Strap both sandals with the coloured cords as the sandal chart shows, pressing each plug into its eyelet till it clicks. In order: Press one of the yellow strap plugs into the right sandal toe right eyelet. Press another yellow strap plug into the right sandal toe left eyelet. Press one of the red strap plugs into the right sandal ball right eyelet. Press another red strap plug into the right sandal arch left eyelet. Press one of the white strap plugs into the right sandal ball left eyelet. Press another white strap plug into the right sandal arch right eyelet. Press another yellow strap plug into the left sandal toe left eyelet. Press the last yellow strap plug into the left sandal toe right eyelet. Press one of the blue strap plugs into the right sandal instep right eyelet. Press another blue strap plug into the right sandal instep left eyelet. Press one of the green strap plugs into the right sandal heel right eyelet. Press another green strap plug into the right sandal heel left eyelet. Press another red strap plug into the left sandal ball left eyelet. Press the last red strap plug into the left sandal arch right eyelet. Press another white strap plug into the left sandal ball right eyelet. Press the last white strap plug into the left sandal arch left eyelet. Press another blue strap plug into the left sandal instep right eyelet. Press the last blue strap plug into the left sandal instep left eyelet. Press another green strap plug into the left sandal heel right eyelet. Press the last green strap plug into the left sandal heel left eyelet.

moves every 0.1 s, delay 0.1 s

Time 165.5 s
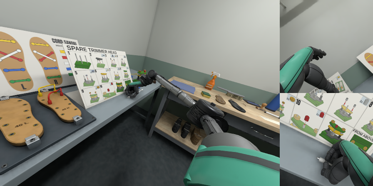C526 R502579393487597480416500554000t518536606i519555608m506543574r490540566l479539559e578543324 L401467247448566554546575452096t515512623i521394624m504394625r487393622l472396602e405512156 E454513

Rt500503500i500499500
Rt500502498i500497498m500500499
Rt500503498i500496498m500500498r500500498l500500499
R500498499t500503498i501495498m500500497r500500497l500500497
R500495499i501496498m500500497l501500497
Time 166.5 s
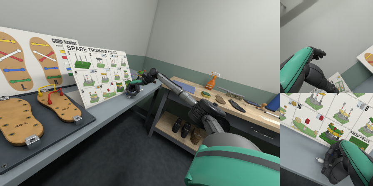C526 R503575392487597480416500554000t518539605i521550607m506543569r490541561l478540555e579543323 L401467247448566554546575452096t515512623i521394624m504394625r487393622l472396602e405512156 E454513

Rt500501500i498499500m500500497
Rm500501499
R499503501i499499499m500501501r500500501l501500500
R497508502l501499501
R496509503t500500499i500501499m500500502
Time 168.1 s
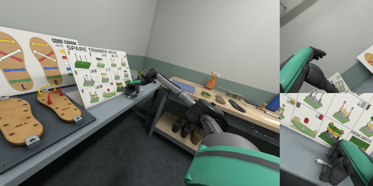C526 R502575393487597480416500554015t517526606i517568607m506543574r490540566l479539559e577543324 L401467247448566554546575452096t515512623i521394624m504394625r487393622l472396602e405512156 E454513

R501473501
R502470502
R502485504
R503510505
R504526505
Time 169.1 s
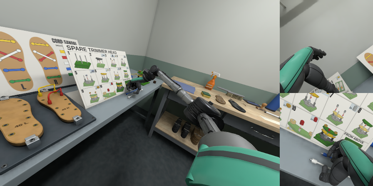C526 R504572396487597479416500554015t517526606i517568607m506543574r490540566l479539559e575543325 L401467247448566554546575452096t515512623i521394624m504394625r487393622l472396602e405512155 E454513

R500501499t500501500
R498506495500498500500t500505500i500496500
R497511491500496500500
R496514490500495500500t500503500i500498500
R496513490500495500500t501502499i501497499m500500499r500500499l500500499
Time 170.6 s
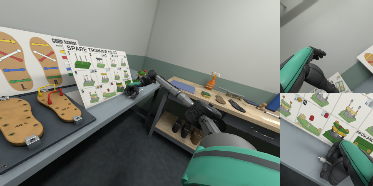C526 R502579392489597479412500547007t518531606i518563607m506543574r490540566l479539559e577545324 L401467247448566554546575452096t515512623i521394624m504394625r487393622l472396602e405512156 E454513

R501502500
R501503499
R500503499
R500503500
R500503500
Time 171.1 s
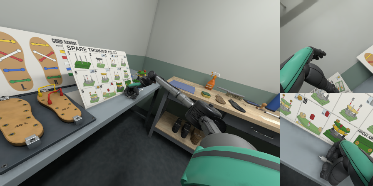C526 R502580392489597479412500547007t518531606i518563608m506543574r490540566l479539559e577545324 L401467247448566554546575452096t515512623i521394624m504394625r487393622l472396602e405512156 E454513

R500499500
hold
hold
hold
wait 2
R500500500t500505500i501496500
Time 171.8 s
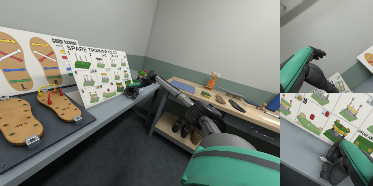C526 R502580392489597479412500547007t518531606i518563608m506543574r490540566l479539559e577545324 L401467247448566554546575452096t515512623i521394624m504394625r487393622l472396602e405512156 E454513

Ri501495500
hold
Ri500495500
Ri500495500
Rt499501500i500495500
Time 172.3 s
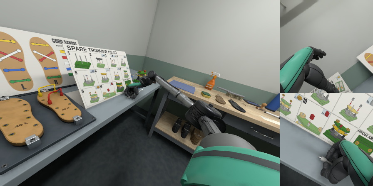C526 R502580392489597479412500547000t518536607i518557608m506543574r490540566l479539559e577545324 L401467247448566554546575452096t515512623i521394624m504394625r487393622l472396602e405512156 E454513

Rt500499499i500499499
Rt501507496i502492495m500500498r500500498l500500498
Rt502514492i503487491m500500497r500500497
Rt502515491i503486491m500500497l501500497
R500499500t501510495i502491495m500500497r500500497
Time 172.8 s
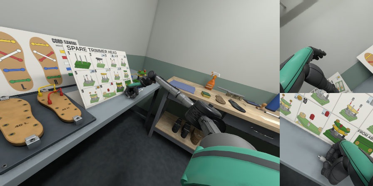C526 R502580392489597479412500547000t518537605i519553606m506543572r490540564l479539558e577545324 L401467247448566554546575452096t515512623i521394624m504394625r487393622l472396602e405512156 E454513

R500496500t500507497i501494497m500500497r500500497l501501497
R501493499m500500497
R504491498i502493497m500500497r500500497l500500498
R505491497t501508496m500500497l500500498
R503494498i501492496m500500497r500501497l500500498
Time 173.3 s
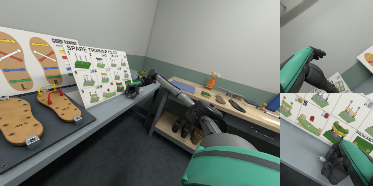C526 R503578391489597479412500547000t518537606i520553607m506543568r491540560l479540554e577544324 L401467247448566554546575452096t515512623i521394624m504394625r487393622l472396602e405512156 E454513

Rm500500497l500501498
Rm500500497
Rm500501498r499501498l500501499
R500494500l500501499
R500481500m500502499r499501499
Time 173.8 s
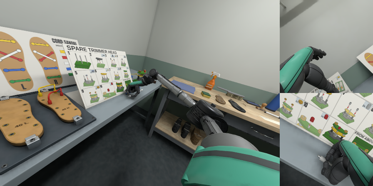C526 R503577391489597479412500547000t518537606i519553607m507544563r490541557l479541552e578544324 L401467247448566554546575452096t515512623i521394624m504394625r487393622l472396602e405512155 E454513

R500467500m500501499r500502499l500501499
R500454500
R500447500
R500443500
R499444498501499500500
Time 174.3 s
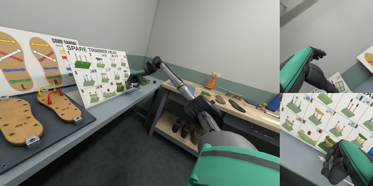C526 R503556391489597479412500547000t518537606i519553607m507545562r490543556l478542551e574540326 L401467247448566554546575452096t515512623i521394624m504394625r487393622l472396602e405512156 E454513

R494446493503497501500t501510495i502491495e485479504
R488455486506495501500t501512493i502489493
R480472478510491502500t501509495i502492495
R475487472513488503500i502492496
R473496470514487504500
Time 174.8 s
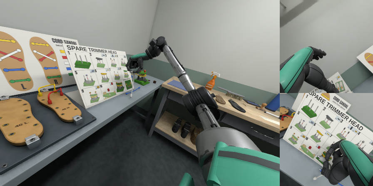C526 R497535385488599489408493538000t518537606i522553608m507545562r490543556l478542551e569533327 L401467247448566554546575452096t515512623i521394624m504394625r487393622l472396602e405512156 E454513

R473497469514487505500t500512494i498490494
R473498469514487505500t501514492i497489492
R472498469514487504500t502515491i498487491
R472498470514487504500t503517490i501484489
R472498470514487504500t503513492i502487491e503501499
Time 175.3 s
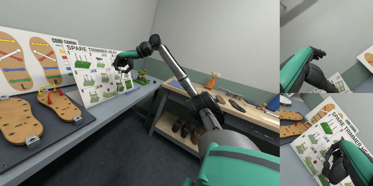C526 R482533370481598511403480512000t517538606i520553608m507545562r490543556l478542551e574536326 L401467247448566554546575452096t515512623i521394624m504394625r487393622l472396602e405512156 E454513

R473498470514487504500i503487492
R474498470513487504500t503515491i503486490
R474498470513487505500
R473498470514487505500t502511495i502490494
R473499470514487504500t502509496i502491495
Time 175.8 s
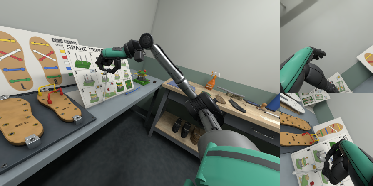C526 R468532355470591529405474484000t516538606i519553608m507545562r490543556l478542551e574537326 L401467247448566554546575452096t515512623i521394624m504394625r487393622l472396602e405512156 E454513

R473498470514487504500
R474498470514487504500t502509495
R474499470514487504500e489500503
R473499471514487504500
R473498471514488505500t502511494i502489493
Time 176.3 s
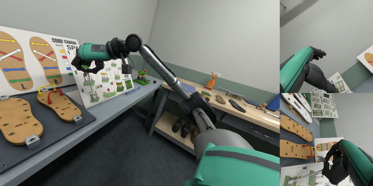C526 R453531340456579543414476456000t516538607i519553608m507545562r490543556l478542551e568539327 L401467247448566554546575452096t515512623i521394624m504394625r487393622l472396602e405512156 E454513

R473499471514487504500t502509495i502491494
R474499471514487504500
R474499471514487504500t502510495i501490494
R474499471514487504500
R474499471515487505500e480500502
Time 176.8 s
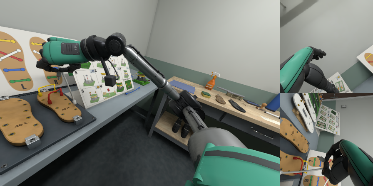C526 R439530326440563549428485432000t517538607i520553609m507545562r490543556l478542551e558540329 L401467247448566554546575452096t515512623i521394624m504394625r487393622l472396602e405512156 E454513

R474499472515487505500t502512493i501488492
R474499472514487504500t502514492i501487491
R473498472514487504500
R473499472514487504500t502511494i502490493
R475503476514488504500t502510495i502490494
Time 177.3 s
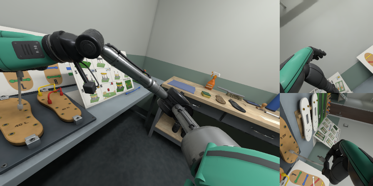C526 R424529311425546548446501416000t516538607i519552609m507545562r490543556l478542551e546540330 L401467247448566554546575452096t515512623i521394624m504394625r487393622l472396602e405512156 E454513

R477512486513489504500
R481522503510491503500t502511494i502489493
R488530523505494502500
R493532539502498501500t502510495i501491494e509515500
R493529547e506513499
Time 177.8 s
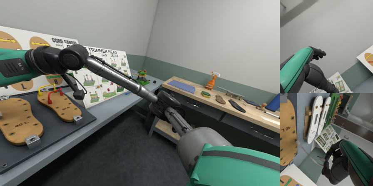C526 R414538312416534542460513409000t517538607i520553609m507545562r490543556l478542551e538545329 L401467247448566554546575452096t515512623i521394624m504394625r487393622l472396602e405512156 E454513

R491524548e499512498
R489521544e494512497
R490519539e492510497
R493515531
R496510521
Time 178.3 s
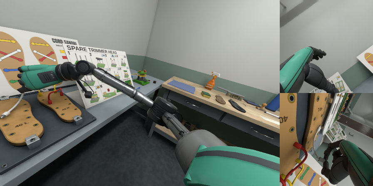C526 R409551336416534542460513409000t518538607i523552609m507545562r490543556l478542551e537552328 L401467247448566554546575452096t515512623i521394624m504394625r487393622l472396602e405512155 E454513

R498505510
hold
hold
hold
hold
R500505500497501500500
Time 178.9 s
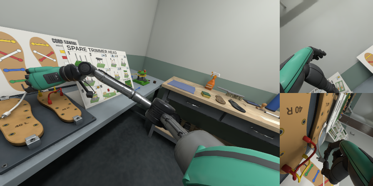C526 R408552339416534543460514410000t518538607i523552609m507545562r490543556l478542551e536553328 L401467247448566554546575452096t515512623i521394624m504394625r487393622l472396602e405512156 E454513

R499512500493503500500
R497518500488504500500
R496520499486505500500
R497518499488505500500
R499514500492504500500
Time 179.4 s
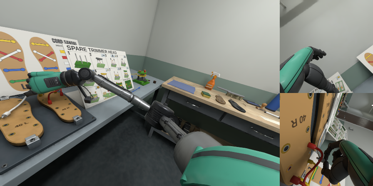C526 R407559338418540541455500411000t518538607i523552609m507545562r490543556l478542551e536557327 L401467247448566554546575452096t515512623i521394624m504394625r487393622l472396602e405512156 E454513

R500509500496502500500
R500505500
R501503500
R502502500
R503501500
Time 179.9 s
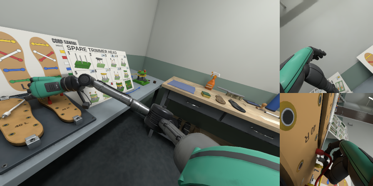C526 R407564338420543541452494413000t518538607i523552609m507545562r490543556l478542551e536559326 L401467247448566554546575452096t515512623i521394624m504394625r487393622l472396602e405512156 E454513

R504501500
R505502499
R506502498t501512493i498489492
R506503498t501514492i499487491
R506504498t502515491i500486490
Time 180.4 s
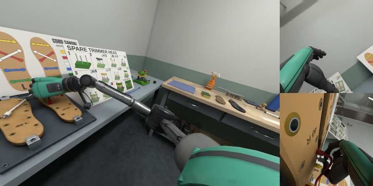C526 R408564338420543541452494413000t517538607i522553609m507545562r490543556l478542551e538560326 L401467247448566554546575452096t515512623i521394624m504394625r487393622l472396602e405512156 E454513

R505504498499499499500t503517489i502484488
Rt504519488i504483487
Rt504519487i504482486
R500504498500500499500
Rt504519487
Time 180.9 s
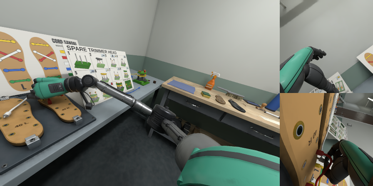C526 R410564338419543541452493412000t516538607i519553609m507545562r490543556l478542551e539560327 L401467247448566554546575452096t515512623i521394624m504394625r487393622l472396602e405512156 E454513

R501504498
hold
R501501499
R500498499e500495501
R500494500
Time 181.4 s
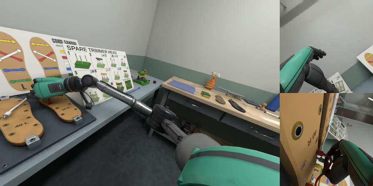C526 R410564338420543541452494412000t516539607i519552609m507545562r490543556l478542551e539560327 L401467247448566554546575452096t515512623i521394624m504394625r487393622l472396602e405512156 E454513

R500491500
R500490501t503515491i503485490
R500491501t502511494i502489493m500500499r500500499
Rt502510495i502491494
R500498500
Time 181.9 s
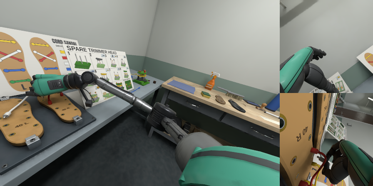C526 R410560338420544541452494412000t516538607i519552609m507545562r490543556l478542551e538557327 L401467247448566554546575452096t515512623i521394624m504394625r487393622l472396602e405512156 E454513

Rm500500501
hold
R500498500r499500500
R499487501
R498474501
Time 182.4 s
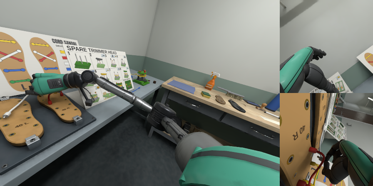C526 R409559338420544541452494412000t516538607i519553609m507545562r490543555l478542550e538557327 L401467247448566554546575452096t515512623i521394624m504394625r487393622l472396602e405512155 E454513

R497460502
R497451502e488476503
R496446502e487472502
R497447503499501500500e486472500
R500450502496504500500e490473499
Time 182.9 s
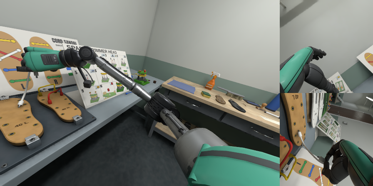C526 R408536340420544541452494412000t516538607i519553609m507545562r489543555l478542550e533547328 L401467247448566554546575452096t515512623i521394624m504394625r487393622l472396602e405512156 E454513

R504455500493508499500
R508466498491511498500
R510477497489513498500
R511483498488513498500
R512484498488513498500
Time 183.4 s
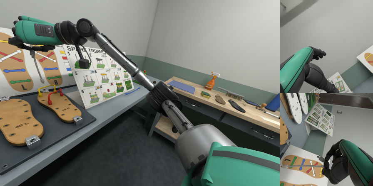C526 R411519340428552546438483424000t516538607i519553609m507545562r489543555l478542550e532536328 L401467247448566554546575452096t515512623i521394624m504394625r487393622l472396602e405512155 E454513

R512484497488514498500
R512484497488514498500
R511485497488513498500
R511485497488513498500
R511484497488514498500
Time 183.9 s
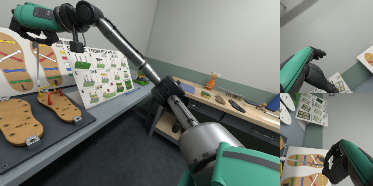C526 R417512339442565549421471446000t516538607i519553609m507545562r489543555l478542550e536529328 L401467247448566554546575452096t515512623i521394624m504394625r487393622l472396602e405512155 E454513

R511484497487514497500e502481497
R511484497487514497500e501481496
R512484498488513498500
R511485498489512498500
R510488498490511498500
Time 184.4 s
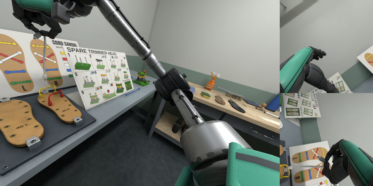C526 R423505338456578545410465473000t516538607i519553609m507545562r489543555l478542550e536522327 L400468247448566554546575452096t515512623i521394624m504394625r487393622l472396602e405513155 E454513

R507489499492509498500
R505492499494507499500
R503495499497504499500
hold
hold
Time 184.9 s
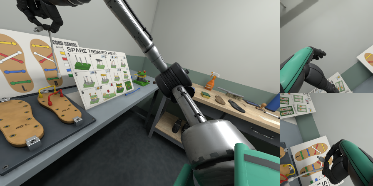C526 R427501337464583541407465489000t516538607i519553609m507545562r489543555l478542550e535518326 L400468247448566554546575452096t515512623i521394624m504394625r487393622l472396602e405513155 E454513

hold
hold
hold
B501501501
B505504506
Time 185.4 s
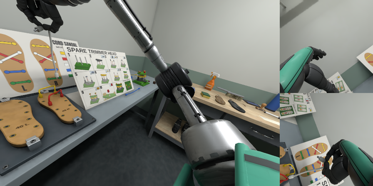C526 R427502337464583541407465489000t516538607i519553609m507545562r489543555l478542550e535518326 L400468247448566554546575452096t515512623i521394624m504394625r487393622l472396602e405513155 E454513

B511509515
B519515525
B525521534
B530525540
B532527544
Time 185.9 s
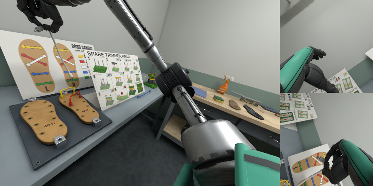C526 R427502337464583541407465489000t516538607i519553609m507545562r489543555l478542550e539518325 L401468248448566554546575452096t515512623i521394624m504394625r487393622l472396602e406513157 E454513

B532527544
B530525542
B527522537
B522517529
B514511519
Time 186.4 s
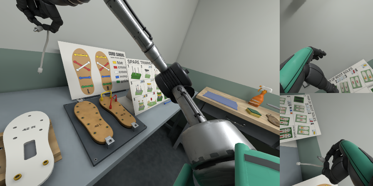C526 R427502337464584541407465489000t516538607i519553609m507545562r489543555l478542550e538517326 L400468247448566554546575452096t515512623i521394624m504394625r487393622l472396602e406513156 E454513

B506505509
hold
hold
hold
hold
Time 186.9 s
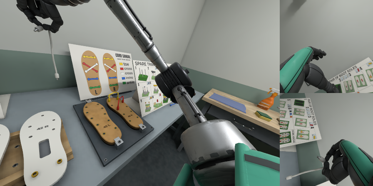C526 R427501337464583542407465489000t516538607i519553609m507545562r489543555l478542550e535518326 L401468247448566554546575452096t515512623i521394624m504394625r487393622l472396602e404513155 E454513

hold
hold
hold
hold
hold
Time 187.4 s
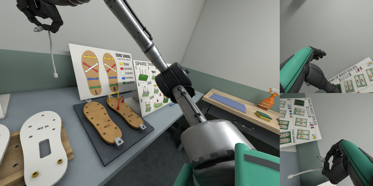C526 R427501337464583541407465489000t516538607i519553609m507545562r489543555l478542550e535518326 L400468247448566554546575452096t515512623i521394624m504394625r487393622l472396602e405513155 E454513

hold
hold
hold
Ri502490494 E503499
E520498
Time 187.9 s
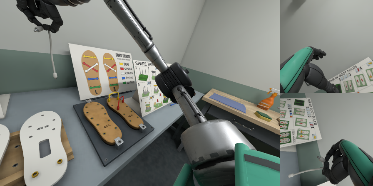C526 R427502337464583541407465489000t516538607i519553609m507545562r489543555l478542550e535518326 L400468247448566554546575452096t515512623i521394624m504394625r487393622l472396602e405513155 E454513

E549497
E584495
E614494
E632493
E633492
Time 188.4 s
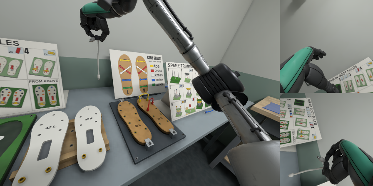C528 R468501355480583551409465521000t516538607i519553609m507545563r489543555l478542550e567517309 L413467280469566568527575440096t515512623i521394624m504394625r487393622l472396602e386512192 E474512

E619493
E589495
E553497
hold
hold
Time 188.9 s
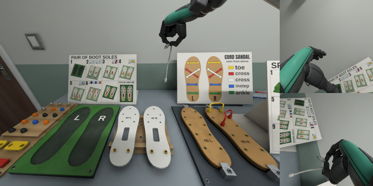C528 R533501356506583555429465561000t516538607i519553609m507545563r489543555l478542550e598517268 L450468315505566575495575434096t515512623i521394624m504394625r487393622l472396602e384512250 E504511

hold
hold
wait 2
R502502503498503502500
R504506506495507504500
R506510510492511506500
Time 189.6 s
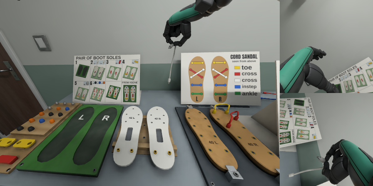C528 R536501356507584554432465564000t516538607i519553609m507545563r489543555l478542550e599517266 L451468316507566575494575434096t515512623i521394624m504394625r487393622l472396602e384512252 E505510

R507512512491513507500
R508513513490514508500
R508513513490514508500
R508513513490514508500
R508513513490514507500
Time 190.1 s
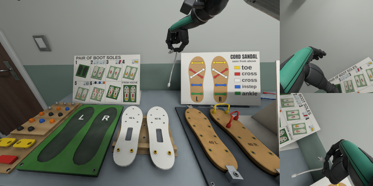C528 R539508361506592538452469582000t516538607i519553609m507545563r489543555l478542550e595517269 L451468316506566575494575434096t515512623i521394624m504394625r487393622l472396602e384512252 E505510

R508513513490514507500
R508513513490514508500
R509514513490514508500
R509514513490514508500
R508513513490514507500
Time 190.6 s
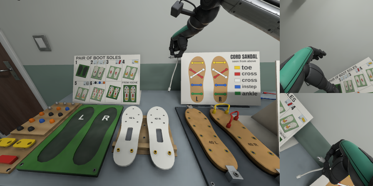C528 R544515367499598519479481596000t516538607i519552609m507545563r489543555l478542550e588516273 L451468316506566575494575434096t515512623i521394624m504394625r487393622l472396602e384512252 E505510

R508514512491514507500
R507520512491514507500t503511493i502489493
R506528512491513507500t503510494i502490494
R499539509494508505500e500513503
R492547505497504502500
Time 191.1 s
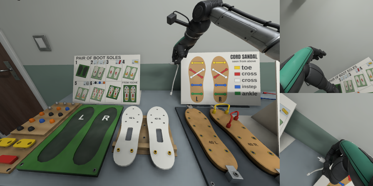C528 R547526373488599503504497600000t516538607i519552609m507545563r489543555l478542550e580517277 L451468316506566575494575434096t515512623i521394624m504394625r487393622l472396602e385512252 E505510

R483550502
R476548501
R470545501
R468544502
R468544502e491517505
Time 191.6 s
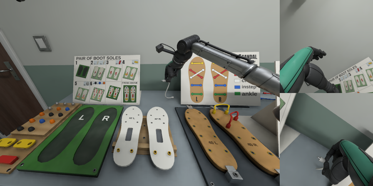C528 R536553375486599501508500600000t516538607i519552609m507545563r489543555l478542550e581531279 L451468316507566575494575434096t515512623i521394624m504394625r487393622l472396602e384512252 E505510

R471545502e491516504
R475543501
R479539501
R483532501
R488525501
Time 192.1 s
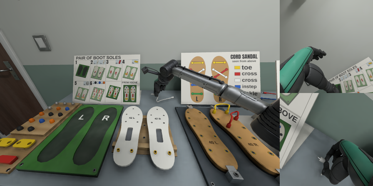C528 R523573376486599501508500600000t516538607i519552609m507545563r489543555l478542550e577537281 L451468316507566575494575434096t515512623i521394624m504394625r487393622l472396602e385512252 E505510

R493513500
hold
hold
hold
R500501500
